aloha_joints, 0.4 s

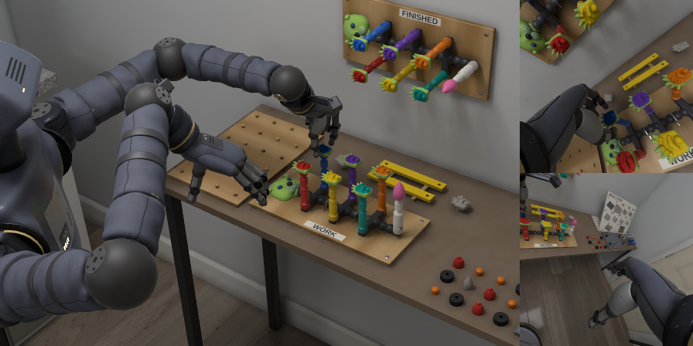R joints 125 36 -81 117 92 -97 81, 433 -88 324, 0 0 -100, 100 0 0, 96, tips 15 -12 123, 21 106 124, 4 106 125, -13 107 122, -28 104 102. L joints 97 43 -90 85 60 -94 89, 640 301 141, -2 -4 -100, -65 -76 5, 26, tips 14 -18 124, 15 -74 125, 7 -44 67, -10 -41 58, -21 -40 53. Torso joints 584. Base. Camera 485 -1261 1205, 1 81 -58, 100 -5 -7
[1.687, 0.747, -1.575, 1.491, 1.047, -1.649, 1.558, 0.27, 0.014, -0.018, 0.124, 0.015, -0.074, 0.125, 0.007, -0.044, 0.067, -0.010, -0.041, 0.058, -0.021, -0.040, 0.053, 2.175, 0.629, -1.417, 2.039, 1.599, -1.701, 1.410, 1.00, 0.015, -0.012, 0.123, 0.021, 0.106, 0.124, 0.004, 0.106, 0.125, -0.013, 0.107, 0.122, -0.028, 0.104, 0.102, 0.584, 0.000, 0.000, 0.000]

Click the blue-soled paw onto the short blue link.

[1.776, 0.739, -1.571, 1.519, 1.108, -1.727, 1.556, 0.29, 0.015, -0.017, 0.124, 0.015, -0.076, 0.125, 0.007, -0.044, 0.074, -0.010, -0.041, 0.063, -0.022, -0.040, 0.056, 2.175, 0.630, -1.417, 2.041, 1.599, -1.701, 1.411, 1.00, 0.015, -0.012, 0.123, 0.021, 0.106, 0.124, 0.004, 0.106, 0.125, -0.013, 0.107, 0.122, -0.028, 0.104, 0.102, 0.585, 0.000, 0.000, 0.000]
